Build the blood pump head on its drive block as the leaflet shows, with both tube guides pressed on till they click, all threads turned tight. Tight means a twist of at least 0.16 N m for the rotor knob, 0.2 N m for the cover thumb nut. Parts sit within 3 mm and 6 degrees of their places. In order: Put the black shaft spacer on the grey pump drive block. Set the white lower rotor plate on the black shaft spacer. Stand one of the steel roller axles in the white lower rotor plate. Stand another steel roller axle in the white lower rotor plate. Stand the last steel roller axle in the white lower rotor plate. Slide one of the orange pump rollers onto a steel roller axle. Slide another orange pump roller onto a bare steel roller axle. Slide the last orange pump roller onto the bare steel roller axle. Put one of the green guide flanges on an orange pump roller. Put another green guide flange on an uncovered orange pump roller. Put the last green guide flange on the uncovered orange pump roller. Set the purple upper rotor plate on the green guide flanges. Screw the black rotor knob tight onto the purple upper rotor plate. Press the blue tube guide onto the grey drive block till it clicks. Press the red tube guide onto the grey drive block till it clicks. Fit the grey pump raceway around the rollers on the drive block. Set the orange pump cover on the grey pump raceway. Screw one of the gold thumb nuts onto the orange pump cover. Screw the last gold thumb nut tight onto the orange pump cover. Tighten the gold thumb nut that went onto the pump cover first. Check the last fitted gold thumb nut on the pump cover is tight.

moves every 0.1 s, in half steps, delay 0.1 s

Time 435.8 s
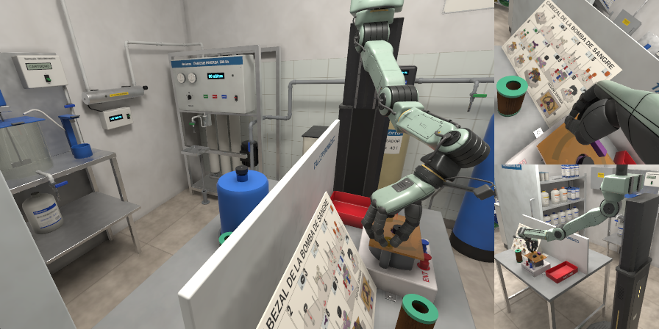C524 R583612372500600499400500508016t532543645i530576649m507580650r487550571e624541458

Rt492493500r500499505
R500502498500498500500t496503500
R500502498500484500500t501508500r500500502
R500502500500468500500t504520498i500495499m500494498r500500499
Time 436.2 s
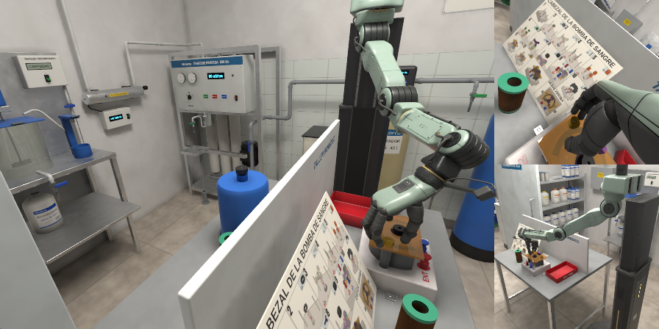C524 R584613372500600500400500507046t516519649i530584650m508583650r487548578e625542459

R498502502500462500500t505531493i499489497m499488496r500500497
R498502502500462500500t505535490i499485496m499486495r500500496
R500500500500460500500t500491502i501505502m500506502r500500502
R498498498498450500500t500486503i501508502m501510503
